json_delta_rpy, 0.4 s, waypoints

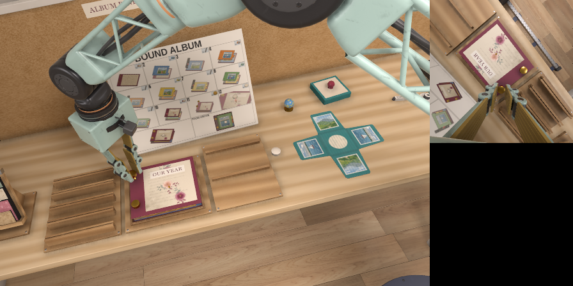R 835 -530 71, 1 -1 -100, 72 69 0, 22. Base. Camera 634 46 778, -5 -65 -76, -98 19 -11

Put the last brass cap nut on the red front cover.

{"arm": {"position": {"x": -0.7, "y": -0.4, "z": -7.4}, "rotation": {"roll": 0.0, "pitch": 0.2, "yaw": -0.5}, "grip": 0.00}, "base": {"forward": 0.1, "left": 0.0, "turn_left": 0.0}}
